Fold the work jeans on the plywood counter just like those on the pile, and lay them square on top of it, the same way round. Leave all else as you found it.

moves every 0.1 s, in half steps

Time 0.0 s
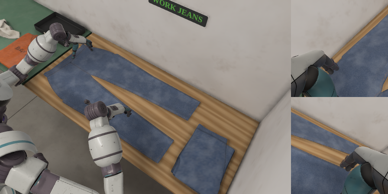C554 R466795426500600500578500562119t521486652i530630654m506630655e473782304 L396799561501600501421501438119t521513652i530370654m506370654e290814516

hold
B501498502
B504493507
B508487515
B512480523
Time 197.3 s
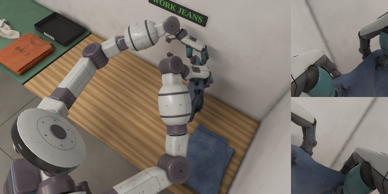C554 R575733444533594508594467506006t524545652i527573654m506570654e536755342 L575733477526592470410534527007t520454653i530426655m505427655e436735489

Re461560546
Re457556548
R496496502e453550550
Re448548551
Re446544550
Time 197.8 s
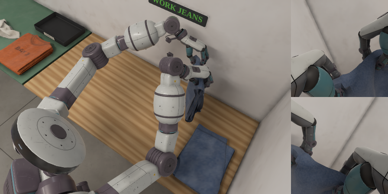C554 R575733444532594508594467506006t524545652i527573654m506570654e524769355 L576733477526592470410534527007t520454653i530426655m505427655e436735489

R497498500e462528534
Re485510514
hold
hold
hold
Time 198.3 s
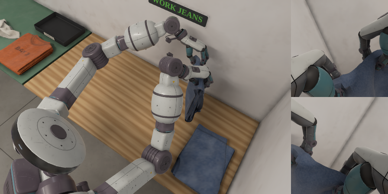C554 R575733444533594507594466506006t524545652i527573654m506570654e520773359 L576733476526592470410534527007t520454653i530426655m505427655e436736489

hold
hold
hold
hold
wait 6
R506494495500498500500e510494490 L502494497500498500500
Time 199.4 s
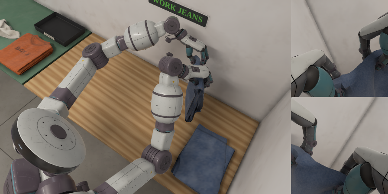C554 R575733444534594507594466506006t524545652i527573654m506570654e520773359 L575733477526592470410534527007t519454653i530426655m505427655e436736489

R514492491500494500500e520490480 L506492492500496500500
R522492487500492500500e531486468 L511490488500492500500
R525492486500492500500e537482460 L513492485500490500500
R530492482500490500500e540480455 L516492485501490498500
R533492482500488500500e541480451 L519492481501490498500
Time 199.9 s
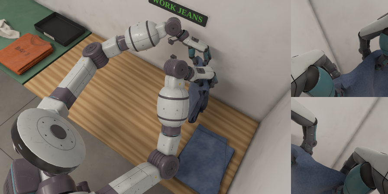C554 R581731441533594509593466512006t524545652i527573654m506570654e528769351 L579732474528592472408534521007t519454653i530426655m505427655e436734488

R537494480500486500500e541480448 L520494480500488500500
R540492480500486500500e540476445 L521494478500486500500
R544494478500484500500e538480441 L523494475498484499500
R547494477501482498500e538478441 L525494473498484499500
R551496475501482498500e537478440 L526494475501484498500
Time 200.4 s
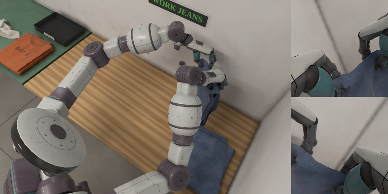C554 R592731436533594512590465525006t524545652i527573654m506570654e538764336 L585731468531592475406534508007t519454653i530427655m505427655e438731487

R552496476500482500500e528486448 L527494473501484498500
R553496475500482500500e520494460 L528494471500482500500
R552496476500482500500 L528498468500482500500
R555498476498480499500 L529498467501482498500
R557500477500480497500 L531498468500480497500
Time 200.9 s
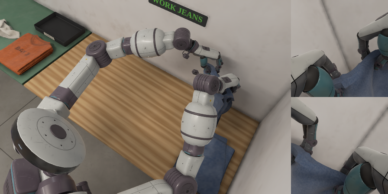C554 R606730431531594515585466540006t525545652i527573654m506570654e543761326 L593731461535592480406534494007t518454652i530427655m505427655e443728485

R557500477501482498500 L531498468500480497500
R555500476501482498500 L530498465500482500500
R554500477500480497500 L530498465500482500500e526478482
R554500477498480499500 L531500468501482498500e526480482
R551502481500482500500 L529500467501482498500e530484480
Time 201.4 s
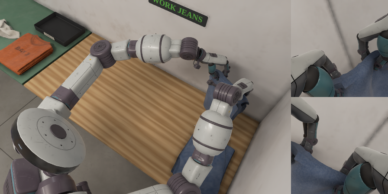C554 R621731425529594519576466555006t525545652i527573654m506569654e546760319 L602731452538591485409534478007t518454652i530427655m505427655e449723480

R549502481501484498500 L529502467500482500500e528486478
R547504483500484497500 L529502467500482500500
R546500482500484497500 L528500468501484498500
R543506482498484499500 L525504469501484498500
R541504485500486497500 L525504473500486500500
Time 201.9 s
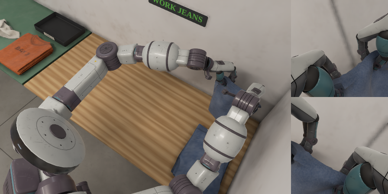C554 R634733421526594522567466566006t525545652i527573654m506569654e547756316 L610733444540591491413534464007t517454652i530427655m505427655e458721474

R537502487501486498500 L523502475500486500500
R531504488500488500500 L522504477501488498500
R528504488498490499500 L518502479501490498500
R524504491500490497500 L514502481500490500500e519492481
R520502493501492498500 L512502484500490500500e519488481
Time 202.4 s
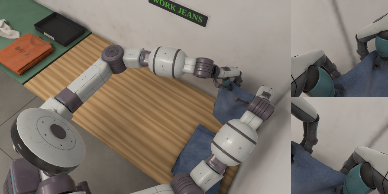C554 R643735418524594525559466573006t526545652i527573654m506569654e548752317 L616735438541591494418534455006t517454652i530427655m505427655e465720468

R515504493500494500500 L511502485
R508498496 L505500494501496498500
L498498499
L496496499500500500500
hold
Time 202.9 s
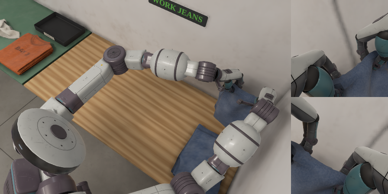C554 R645736418523594525557466575006t526545652i527573654m506569654e548751317 L618736437541591496419534452006t517454652i530427655m505427655e467719467

L498496499
hold
hold
hold
hold
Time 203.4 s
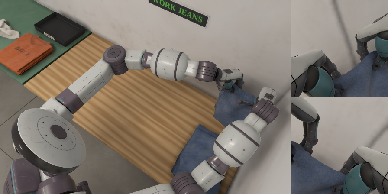C554 R645736418523594525557466575006t526545652i527573654m506569654e548751317 L618736437541591496419534452006t517454652i530427655m505427655e467719467

hold
hold
hold
hold
hold
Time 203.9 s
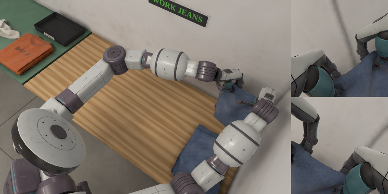C554 R645736418523594525557466575006t526545652i527573654m506569654e548751317 L618736437541591496419534452006t517454652i530427655m505427655e467719467

hold
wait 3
R498498499
R497502498 L493500492500498500500
R495508494 L487506483498496499500
R493512492500498500500 L484510478498494499500
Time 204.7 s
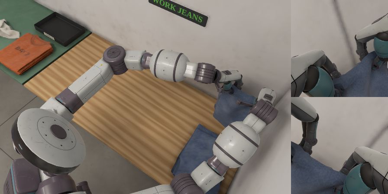C554 R644737417523594525557466575006t526545652i527573654m506569654e548752316 L617737435541591496420534451006t517454652i530427655m505427655e467720467

R492514491 L482512474500494497500
R490514490500498500500 L480514473498492499500
R490516490498496499500 L478516472498492499500
R492514491 L478514472500494500500
R492516491500498500500 L480514473500494500500e500498500
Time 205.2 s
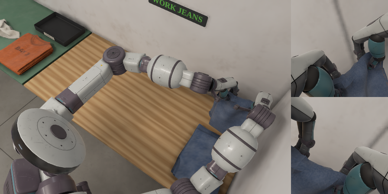C554 R642742415523594525555466576006t526545652i527573654m506569654e548758313 L612742428543590498424535445006t517454652i530427655m505427655e466722468

R492512491 L484510478498494499500e501492498
R493508492 L486508482498494499500e500500500
R495506496500498500500 L488504489e499504502
Le500500500
hold
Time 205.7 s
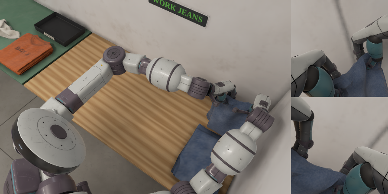C554 R641744414522594526554466577006t526545652i527573654m506569654e548761311 L610744425543590498426535443007t517454652i530427655m505427655e466722468

hold
L498494499
hold
hold
hold
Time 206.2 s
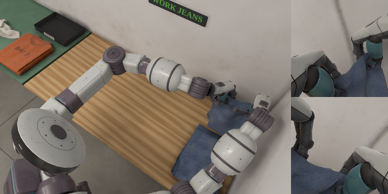C554 R641744414522594526554466577006t526545652i527573654m506569654e548761311 L610744425543590498426534443006t517454652i530427655m505427655e466722468

hold
hold
hold
hold
hold
hold
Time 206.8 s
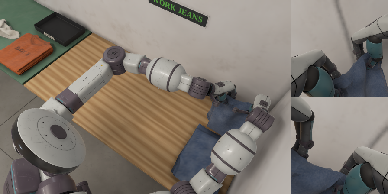C554 R641744414522594526554466577006t526545652i527573654m506569654e548761311 L610744425543590498426534443006t517454652i530427655m505427655e466722468

hold
hold
hold
hold
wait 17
R500496500e493508517
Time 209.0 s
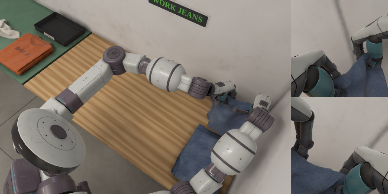C554 R641744414522594526554466577006t526545652i527573654m506569654e548761311 L610744425543590498426534443006t517454652i530427655m505427655e466722468

Re486518537
Re484520543
Re483520540
Re486514532
hold
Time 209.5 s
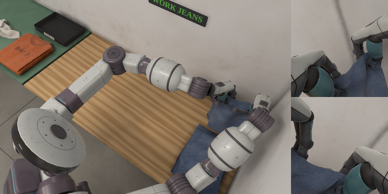C554 R641744414522594526554466577006t526545652i527573654m506569654e544766320 L610744425543590498426534443006t517454652i530427655m505427655e466722468

hold
L497496498
hold
hold
hold
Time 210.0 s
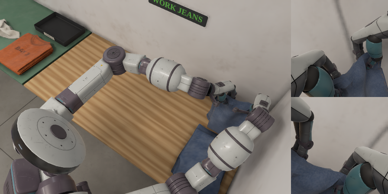C554 R641744414522594526554466577006t526545652i527573654m506569654e544765321 L610744425543590498426534443007t517454652i530427655m505427655e466722468

hold
hold
hold
hold
R495504496 L493502492
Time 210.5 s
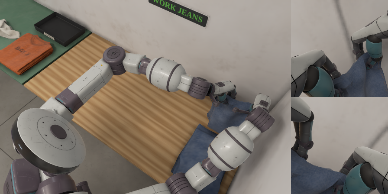C554 R641744414522594526554466577006t526545652i527573654m506569654e544765321 L610744424543590498426534443007t517454652i530427655m505427655e466722468

R490510493 L489506485
R490514490 L485510479
R489512487e500520480 L485510479
R488514486e504518471 L486512482
R487514483e505518466 L484512481
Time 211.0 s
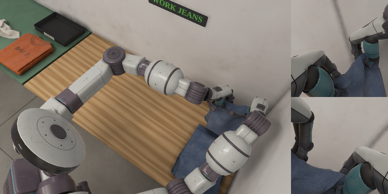C554 R638747411523594526554466577006t525545652i527573654m506569654e544770317 L607747420543590498426535443007t517453652i530426655m505427655e466723469

R487518481e506520458 L484514481
R485516477e507520450 L485514479500502500500
R483518473501500498500e503526455 L484516481
R481518471e497532463 L484516481501502498500
R478518472 L483516480
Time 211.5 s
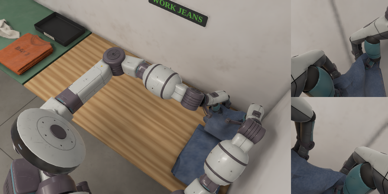C554 R634752405524594526554465577006t525545652i527573654m506569654e545777306 L603752415544590498425535444006t517453652i530427655m505427655e465725469

R480520470502500501500 L484518481
R478520472 L484518481501502498500
R480524470503500500500 L483522480
R480524470 L482524477501502498500
R480526473 L484524478e499504502
